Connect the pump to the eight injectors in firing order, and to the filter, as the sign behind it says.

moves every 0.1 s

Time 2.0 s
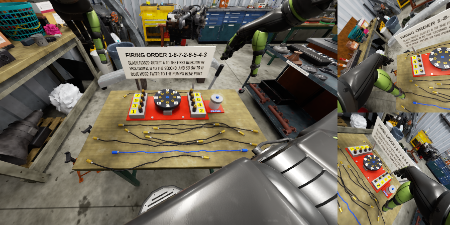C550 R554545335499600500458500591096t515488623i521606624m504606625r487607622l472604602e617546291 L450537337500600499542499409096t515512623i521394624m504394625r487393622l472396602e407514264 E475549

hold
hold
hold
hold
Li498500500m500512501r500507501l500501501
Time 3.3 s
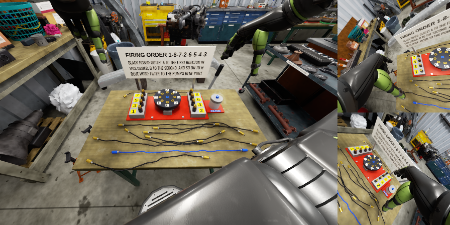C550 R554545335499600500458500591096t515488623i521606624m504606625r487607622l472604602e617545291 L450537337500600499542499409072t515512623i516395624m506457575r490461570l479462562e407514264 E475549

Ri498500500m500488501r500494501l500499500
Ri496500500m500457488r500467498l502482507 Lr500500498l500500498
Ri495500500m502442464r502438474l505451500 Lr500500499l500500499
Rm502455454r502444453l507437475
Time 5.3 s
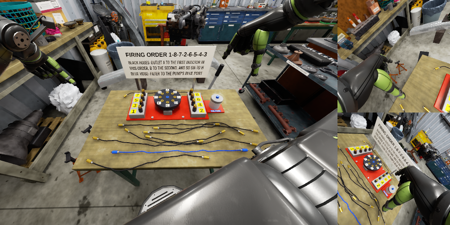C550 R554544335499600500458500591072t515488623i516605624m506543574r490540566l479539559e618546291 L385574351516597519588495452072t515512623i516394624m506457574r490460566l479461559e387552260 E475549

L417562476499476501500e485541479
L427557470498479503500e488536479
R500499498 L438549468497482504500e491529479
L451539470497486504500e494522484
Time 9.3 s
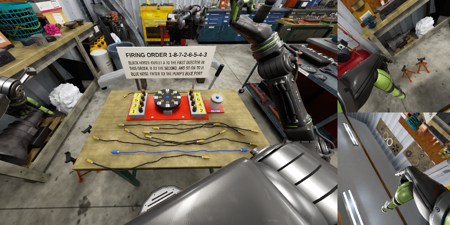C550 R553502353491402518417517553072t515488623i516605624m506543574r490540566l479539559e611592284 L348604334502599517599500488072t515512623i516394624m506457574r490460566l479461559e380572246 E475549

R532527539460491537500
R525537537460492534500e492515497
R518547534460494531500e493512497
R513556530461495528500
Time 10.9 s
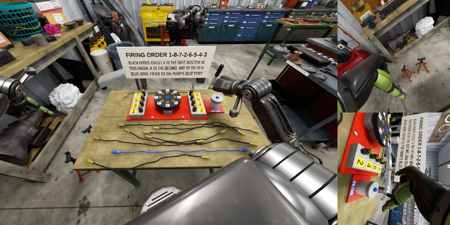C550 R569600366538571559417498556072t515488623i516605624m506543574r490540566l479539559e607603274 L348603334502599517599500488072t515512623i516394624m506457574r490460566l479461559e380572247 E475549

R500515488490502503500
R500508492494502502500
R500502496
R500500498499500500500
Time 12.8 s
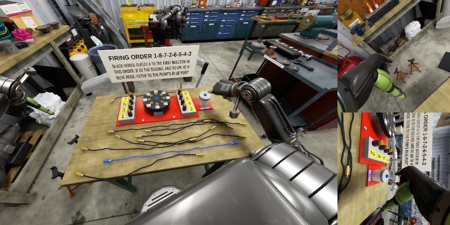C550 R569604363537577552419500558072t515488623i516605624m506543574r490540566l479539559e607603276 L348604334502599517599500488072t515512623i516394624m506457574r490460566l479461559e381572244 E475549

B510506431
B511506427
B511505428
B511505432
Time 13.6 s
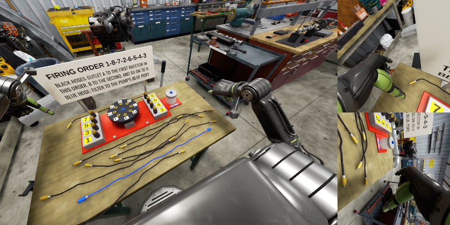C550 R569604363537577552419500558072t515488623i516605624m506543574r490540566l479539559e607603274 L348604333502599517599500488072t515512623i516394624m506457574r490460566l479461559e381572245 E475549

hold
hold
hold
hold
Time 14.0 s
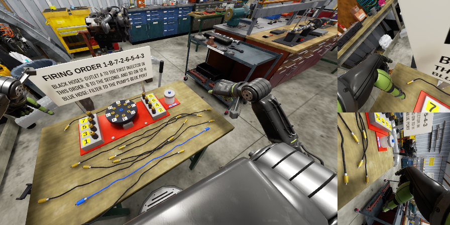C550 R569604363537577552419500558072t515488623i516605624m506543574r490540566l479539559e607603273 L348603333502599517599500488072t515512623i516394624m506457574r490460566l479461559e380572246 E475549

hold
hold
hold
hold
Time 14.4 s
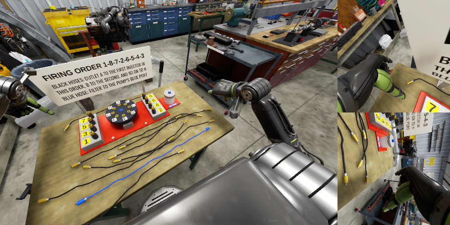C550 R569604363537577552419500558072t515488623i516605624m506543574r490540566l479539559e607603273 L348604334502599517599500488072t515512623i516394624m506457574r490460566l479461559e380572247 E475549

R501500499497499501500t500505501i499495501 L500510498499500501500t500495501i500505501
R502500500494497503500t500512501i499489501 L500522498498500502500t500488501i500511501
R503500502493496505500t500512501i500488501 L501531499497501503500t500488501i500513501
R503500502493496505500t500513500i500487500 L501536500t500488499i499514495
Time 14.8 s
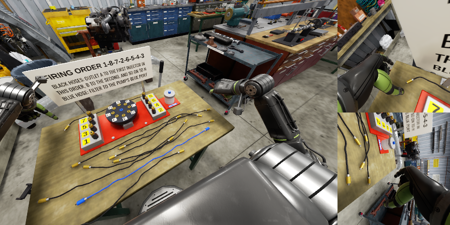C550 R569604364531583547416501554054t515499624i515594625m506543574r490540566l479539559e608601275 L348614334499599514599502486054t515501624i516407625m506457574r490460566l479461559e381575247 E475549

R502500500t500512500i500487500 L501542499t500490493i500513487
R501500499500501499500t500513500i500487500 L501544498t500487486i501513483
R500501498504503497500t500514500i500487500 L501539498502500499500t500489484i501510487
R499503498507504497500t500512500i500488500 L500531498502500498500t501489488i501510494e503510497
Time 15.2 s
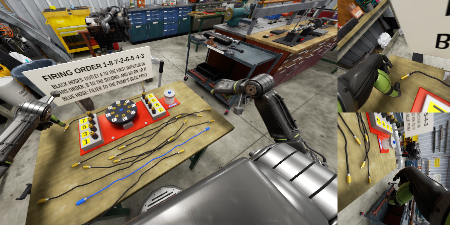C550 R570605364533582548417501556031t515515624i515578625m506543574r490540566l479539559e608601275 L349632333501599515599502487030t516486610i516424608m506457574r490460566l479461559e384583246 E475549

R498506497507503497500t500510500i500488500 L500524498502500498500t501488494i501509499
R498507498505503497500t500508500i500496500 L500519498t501490498i500505500
R499506499503502498500t500503500i500495500 L500514499t500497499i500504500
R499506499t500503500 L500511499
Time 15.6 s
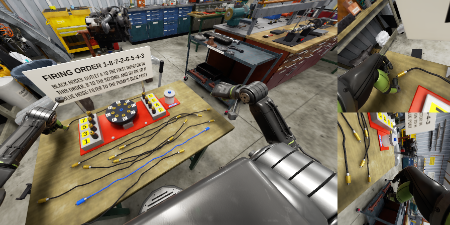C550 R570608364537577551419500559018t515523624i515570625m506543574r490540566l479539559e607605272 L349640333502599516599500487017t517476606i517431608m506457574r490460566l479461559e385586245 E475549

R500504499 L500506499t500501500
Rt501514497i502486497m500500498r500500498l500500499 Lt501498500
Rt500505499i500495499m500501500r500500499l500500501 L500498499i501504499r500500499
Rt501513497i502487497m500500498r500500497l500500498 Li500499500
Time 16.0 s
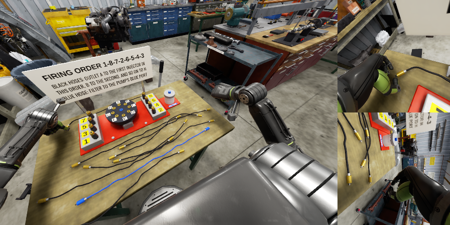C550 R570609364537577551419500559005t516532623i516560624m506543573r490540565l479539559e606605271 L349641333502599516599500486016t517475606i517433608m506457574r490460566l479461559e385587245 E475549

Rt499494502i498508502m500500502r500500501l500500501 L500499500t500499500i500499500
L501501504
Rt499492502 L503503509
L503506509
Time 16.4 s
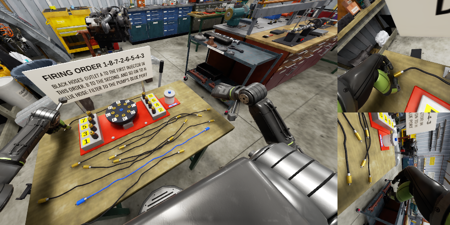C550 R570609364537577551419500559014t515527625i515567626m506543575r490540566l479539560e606605271 L350642336502599516599500487015t517474606i517432608m506457574r490460566l479461559e387587248 E475549

Ri500501500 L502507506
L500507502
L500506500
L500504499
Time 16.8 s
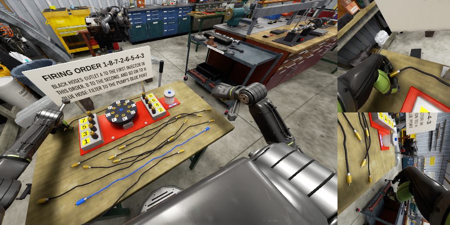C550 R570609364537577551419500559014t515526625i515568626m506543575r490540566l479539560e606605271 L350645337502599516599500486015t517474606i517432608m506457574r490460566l479461559e389587250 E475549

L500503499
hold
hold
Lt500495500i500505500
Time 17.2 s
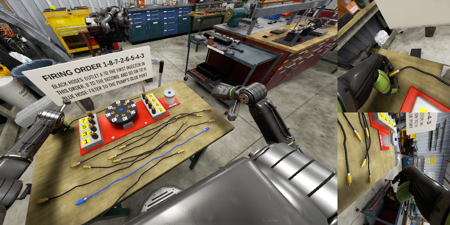C550 R570609364537577551419500559014t515526625i515568626m506543575r490540566l479539560e606605271 L350646337502599516599500486015t517474606i517432608m506457574r490460566l479461559e390588251 E475549

hold
hold
Li500505500
Lt500499500i500505500
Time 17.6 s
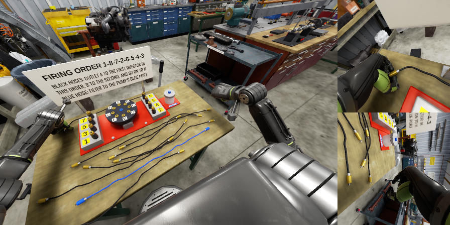C550 R570609364537577551419500559014t515526625i515568626m506543575r490540566l479539560e606605271 L350646337502599516599500487007t517469606i518438608m506457574r490460566l479461559e389588251 E475549

Lt500499500
Lt500497500i500505500
Lt500496500i500505500
Lt500499500i500501500
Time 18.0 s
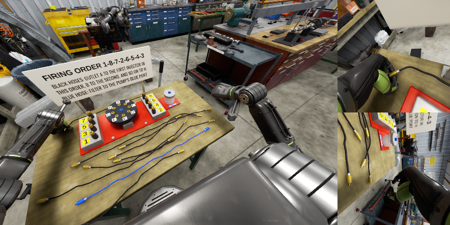C550 R570609364537577551419500559014t515526625i515568626m506543575r490540566l479539560e606605271 L350646337502599516599500487003t517468607i518442609m506457574r490460566l479461559e389588251 E475549

Lt501498498i501502498
Lt501495497i501505496m500500497r500500497l500500498
Lt501493496i501507495
Li501507496m500500497r500500497l501500497
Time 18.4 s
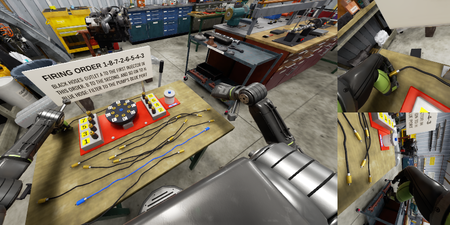C550 R570609364537577551419500559014t515526625i515568626m506543575r490540566l479539560e606605271 L350646337502599516599500487002t518466606i518442607m506457571r490460563l479461557e390588251 E475549

Lt500493497i501508497m500500497r500500497
Lm500500497r500500497l501499498
Lm500500497r500500497l500500498
Lt501493497m500500497r500500497l500500498
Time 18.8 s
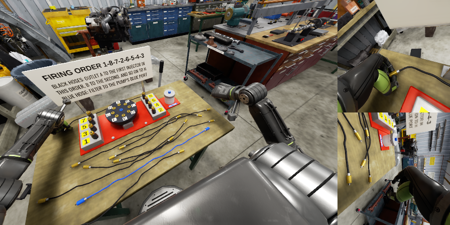C550 R570609364537577551419500559014t515526625i515568626m506543575r490540566l479539560e606605271 L350646337502599516599500487002t517466606i518442608m506457568r491460561l479460555e389588251 E475549

L499498498t501492496i502509495m500500497l500500498
L496494495500499499500t502488494i503512493m500500497r500499498l500499498
L493488492500500499500t502487493i503513492l500499498
L496483490501503502500t502486493i501514492m500499498r499499498
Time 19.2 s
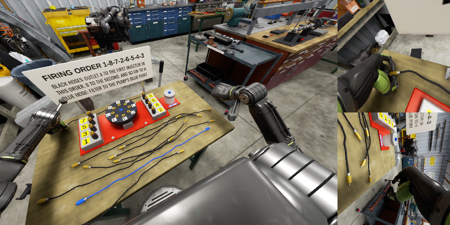C550 R570609364537577551419500559014t515526625i515568626m506543575r490540566l479539560e606605271 L348643335502599516599500486001t517466606i521444607m506457565r491459558l479460552e388587249 E475549

L502482490502507506500r499499499l500499499
L507482490503511509500
L509480491504514510500
L506478490504515510500m500499499r500499499l500499499e484492471
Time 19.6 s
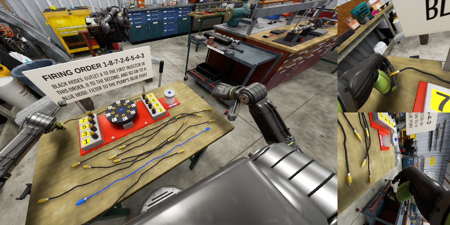C550 R570609364537577551419500559014t515526625i515568626m506543575r490540566l479539560e606605271 L351635332492597521594514470001t517466606i518443608m506456563r490459557l478459552e382587238 E475549

L501475488503514511500
L493469485503513511500
L485465482503513511500
L477461481503511509500
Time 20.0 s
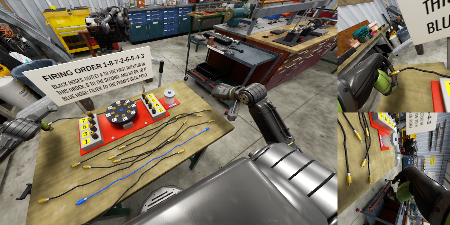C550 R570609364537577551419500559014t515526625i515568626m506543575r490540566l479539560e606605271 L346622326481594528583531453002t517466606i518443608m506455563r490458556l478458551e375582224 E475549

L472461481502509507500
L469461481502507506500
L468461482502505505500
L467461482502504504500
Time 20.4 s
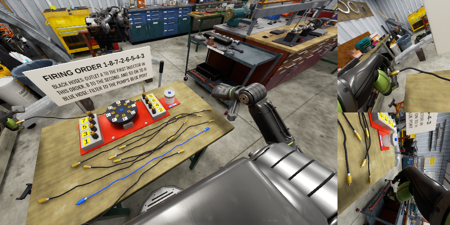C550 R570609364537577551419500559014t515526625i515568626m506543575r490540566l479539560e606605271 L332605318476591533575539446002t517466606i518443608m506455563r490458556l478458551e371574213 E475549

L467463482501504504500
L467463483501503504500
L467462484502503504500
L467461484502502504500e498485492
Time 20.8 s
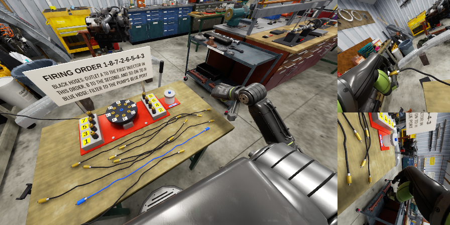C550 R570609364537577551419500559014t515526625i515568626m506543575r490540566l479539560e606605271 L317589312472589536570544444002t517466606i518443608m506455563r490458556l478458551e370567208 E475549

L467461484502502504500e498485495
L469461486502502503500e498487501
L469460486502502503500e499490504
L471458488502502504500e499488507
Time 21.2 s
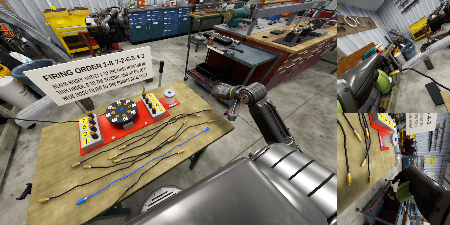C550 R570609364537577551419500559014t515526625i515568626m506543575r490540566l479539560e607605271 L303572306469587539566549443002t517466606i518443608m506455563r490458556l478458551e369561208 E475549

L473457490503502505500
L478454493504502506500
L485452497505503507500
L501454506507504509500
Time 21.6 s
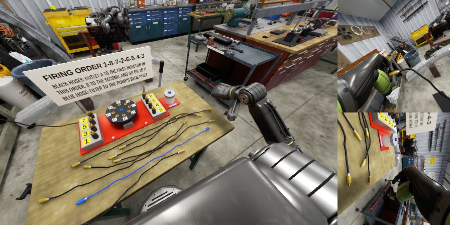C550 R570609364537577551419500559014t515526625i515568626m506543575r490540566l479539560e607605271 L294552305463581546559558444002t517466606i518443608m506455563r490458556l478458551e369556212 E475549

L516458514508505509500
L530466520508505509500
L538473523508505509500
L542480525508505508500
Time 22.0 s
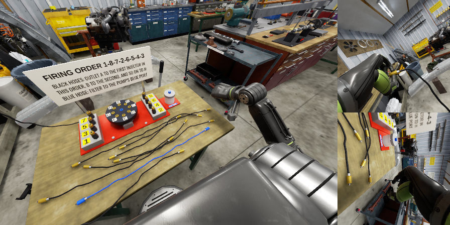C550 R570609364537577551419500559014t515526625i515568626m506543575r490540566l479539560e607605271 L304540313458571556547570447002t517466606i518443608m506455563r490458556l478458551e369556213 E475549

L544483526508505507500
L544485525507505507500
L545485525507505506500e501505507
L544484524507505506500
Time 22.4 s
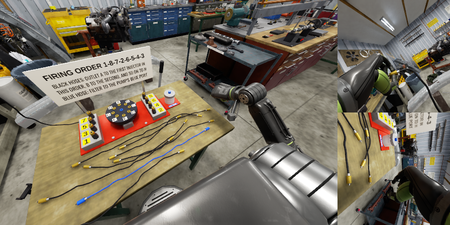C550 R570609364537577551419500559014t515526625i515568626m506543575r490540566l479539560e607605271 L325532326456559568535581453002t517466606i518443608m506455563r490458556l478458551e369559215 E475549

L544483523506505506500
L543481523506504506500
L541477523507504505500
L537471521507504504500
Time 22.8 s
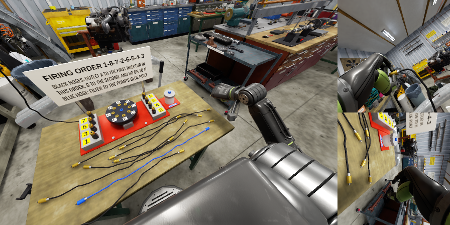C550 R570609364537577551419500559014t515526625i515568626m506543575r490540566l479539560e606605271 L343523337456548576525588459002t517466606i518443608m506455563r490458556l478458551e370561223 E475549

L532464517506503504500
L524457512505502504500e505484523
L516451507505502503500
L507448502504501501500
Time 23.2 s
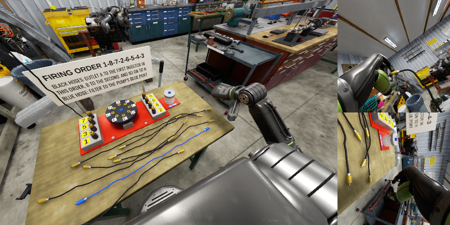C550 R570609364537577551419500559014t515526625i515568626m506543575r490540566l479539560e606605271 L352504342456540580519592465002t517466606i518443608m506455563r490458556l478458551e372555233 E475549

L502447500504501501500
L498450498
L496455496503500500500
L496463495
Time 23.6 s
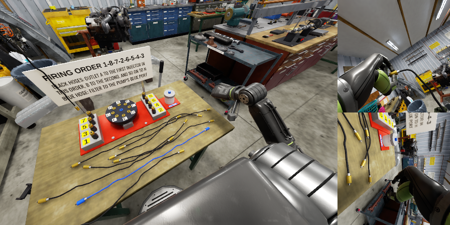C550 R570609364537577551419500559014t515526625i515568626m506543575r490540566l479539560e606605271 L351483342456537582519593468002t517466606i518443608m506455563r490458556l478458551e376543240 E475549

L497472496502500500500
L498484497
L499494498
hold
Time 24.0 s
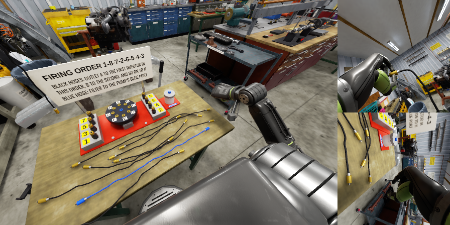C550 R570609364537577551419500559014t515526625i515568626m506543575r490540566l479539560e606605271 L351478342456536583519593469002t517466606i518443608m506455563r490458556l478458551e378539242 E475549

hold
hold
hold
hold
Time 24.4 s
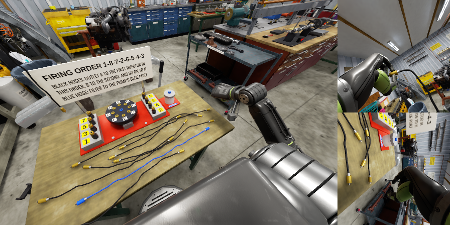C550 R570609364537577551419500559014t515526625i515568626m506543575r490540566l479539560e606605271 L351478342456536583519593469002t517466606i518443608m506455563r490458556l478458551e378539242 E475549

L500499497
hold
hold
hold
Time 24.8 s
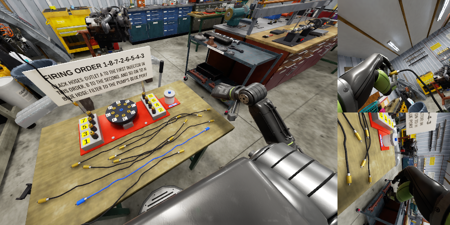C550 R570609364537577551419500559014t515526625i515568626m506543575r490540566l479539560e606605271 L351478342456536583519593469002t517466606i518443608m506455563r490458556l478458551e377539242 E475549

hold
B496497497
B489492491
B481485484
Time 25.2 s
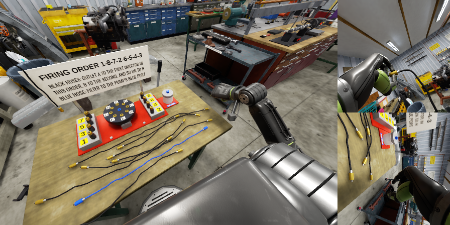C550 R570609363538577551419501559014t515526625i515568626m506543575r490540566l479539560e607605271 L351479341457536582519593469002t517466606i518443608m506455563r490458556l478458551e378539241 E475549

B472479477
B465474472
B458470466
L502498499500499500500 B453466462
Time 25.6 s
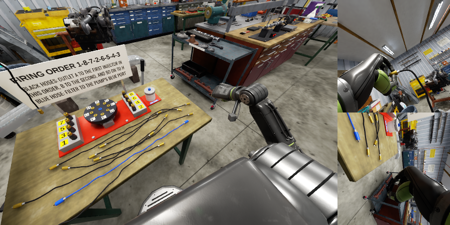C550 R570609363538577551419500559014t515526625i515568626m506543575r490540566l479539560e603605273 L351478341456536583519593470002t517466606i518443608m506455563r490458556l478458551e375539241 E475549

Le501498501 B449464459
B447462457
B445461455
B445461455
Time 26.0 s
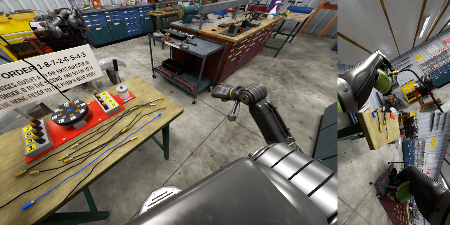C550 R570609363537577551419500559014t515526625i515568626m506543575r490540566l479539560e602605274 L351478341456536582519593469002t517466606i518443608m506455563r490458556l478458551e374538241 E475549

B446462457
B449464459
B454467463
B460471467
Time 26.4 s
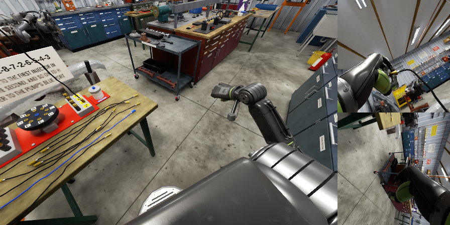C550 R569609364537577551419500559014t515526625i515568626m506543575r490540566l479539560e602605274 L350477342455536582519593470002t517466606i518443608m506455563r490458556l478458551e374538242 E475549

B467475472
B474480478
B481486484
B490493492
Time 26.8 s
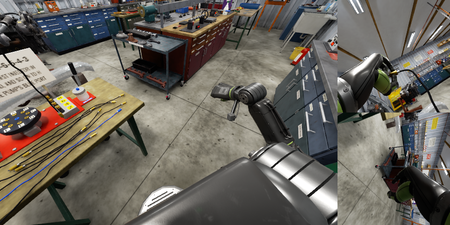C550 R569609364537577552419500559014t515526625i515568626m506543575r490540566l479539560e604605272 L350477342455536582519593470002t517466606i518443608m506455563r490458556l478458551e375539242 E475549

hold
R497499500
hold
hold
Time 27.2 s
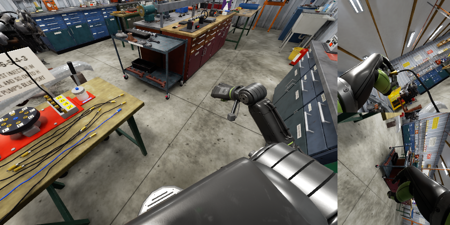C550 R570609364538577551419500559014t515526625i515568626m506543575r490540566l479539560e607605271 L350478342456536582519593469002t517466606i518443608m506455563r490458556l478458551e378538241 E475549

Lt504486493i503513492r500499500
hold
hold
hold
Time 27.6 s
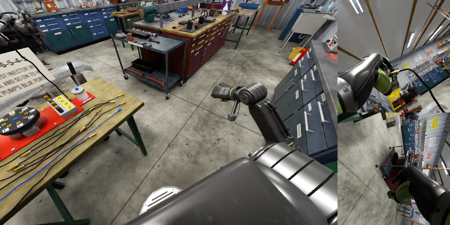C550 R570609364537577551419500559014t515526625i515568626m506543575r490540566l479539560e606605271 L350478342456536582519593470002t518466606i518443608m506455563r490457556l478458551e377538242 E475549

hold
hold
hold
E504500
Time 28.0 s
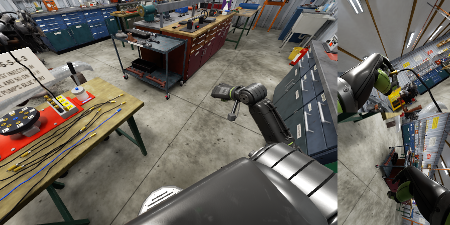C550 R570609364537577551419500559014t515526625i515568626m506543575r490540566l479539560e606605271 L351478342456536582519593469002t519466606i518443608m506455563r490457556l478458551e378538242 E475549

E524500
E555500
E584500
E595500
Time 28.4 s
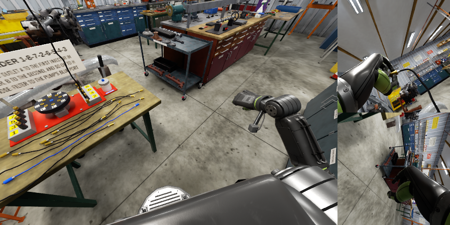C550 R600609343548577541435500576014t515526625i515568626m506543575r490540566l479539560e613605245 L381478374476536590511593466002t519466606i518443608m506455563r490457556l478458551e384538270 E489549

E585500
E556500
hold
hold
